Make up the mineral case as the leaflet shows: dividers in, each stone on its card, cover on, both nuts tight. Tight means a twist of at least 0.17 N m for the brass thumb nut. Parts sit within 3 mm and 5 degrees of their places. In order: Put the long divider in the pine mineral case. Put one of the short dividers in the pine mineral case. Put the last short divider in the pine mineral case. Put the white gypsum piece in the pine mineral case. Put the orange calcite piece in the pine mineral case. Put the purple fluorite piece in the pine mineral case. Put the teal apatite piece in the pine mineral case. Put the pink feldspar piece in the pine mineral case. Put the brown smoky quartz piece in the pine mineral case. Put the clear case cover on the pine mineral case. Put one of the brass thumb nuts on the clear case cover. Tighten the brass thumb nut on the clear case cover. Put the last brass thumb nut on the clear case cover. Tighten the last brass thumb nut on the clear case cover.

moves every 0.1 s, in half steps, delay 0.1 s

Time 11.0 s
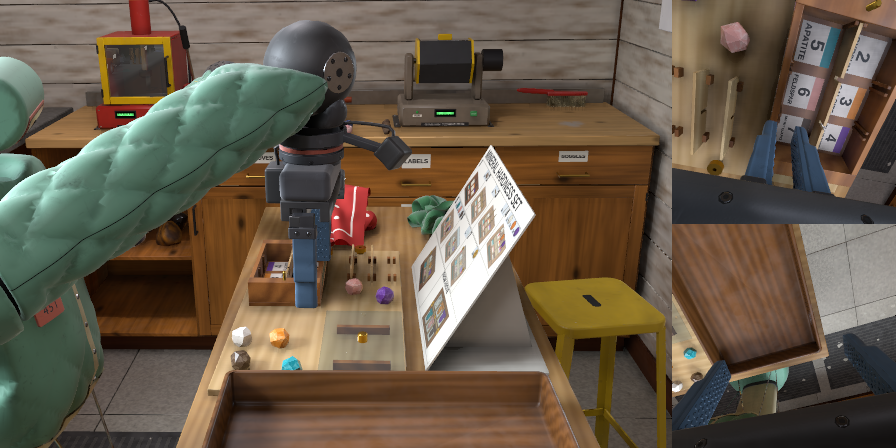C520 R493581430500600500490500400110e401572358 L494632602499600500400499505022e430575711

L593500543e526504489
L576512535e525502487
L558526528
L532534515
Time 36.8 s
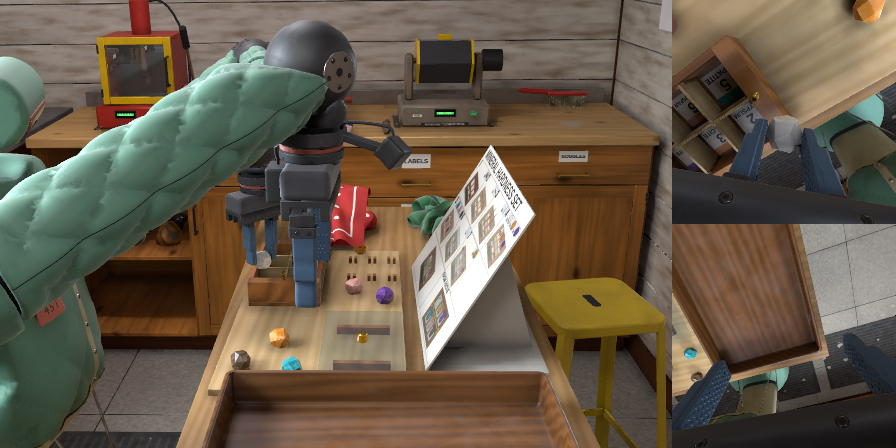C520 R493581430500600500490500400110e400572357 L465631572500600500425500434032e444564697

L507524544e483536531
L501528520500498500500e499522510
L499516504
L499504501
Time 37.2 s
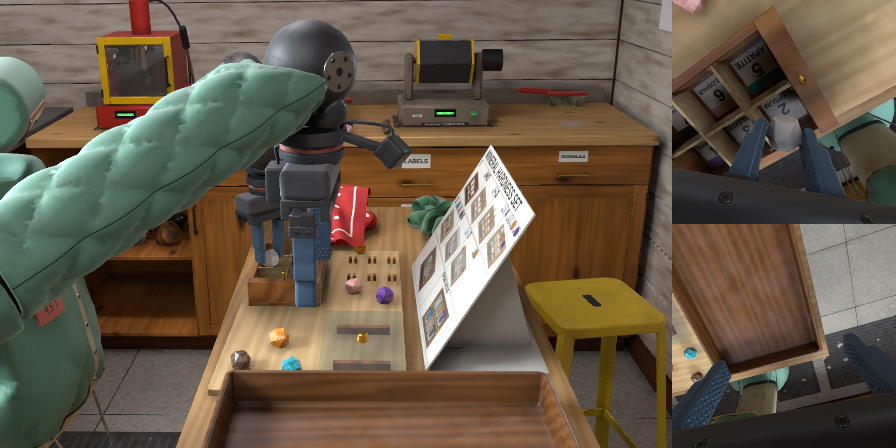C520 R493581430500600500490500400110e400572357 L466637580500600500426500433032e441569702

hold
hold
L499506501
L499518501
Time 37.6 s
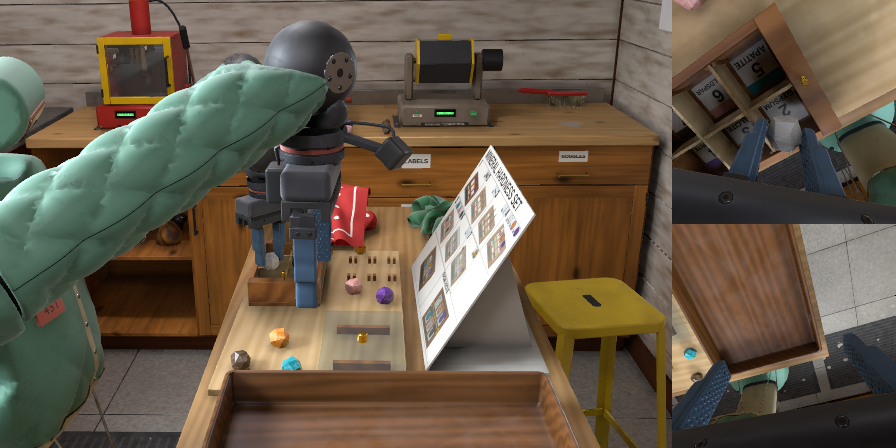C520 R493581430500600500490500400110e400572357 L466637580500600500426500433032e441570703

L499524501
L497526503
L497526503
L497528500
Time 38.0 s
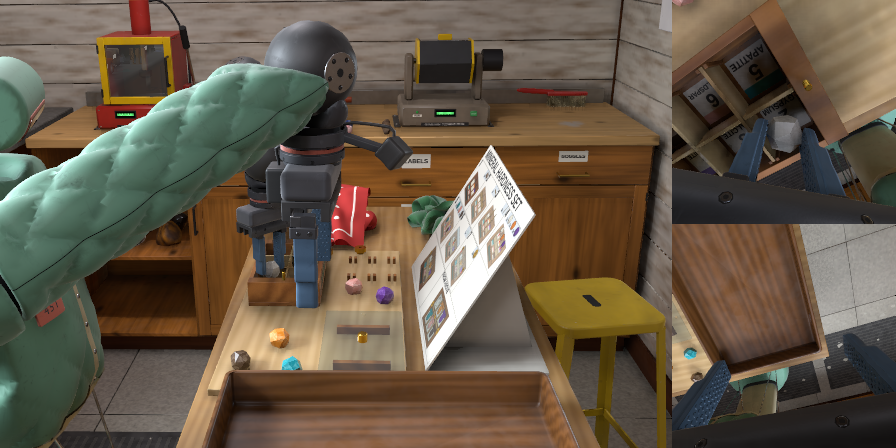C520 R493581430500600500490500400110e400572357 L466643580500600500426500433032e442573703

L497528500
L499522501e510506495
L499512501
hold
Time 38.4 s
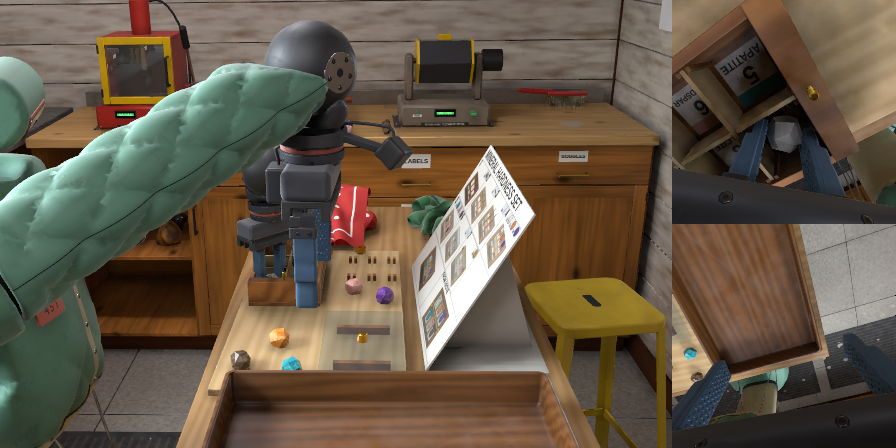C520 R493581430500600500490500400110e400572357 L466649580500600500426500433032e444574702

hold
hold
L499498501500500500510
L499498501500500500504
hold
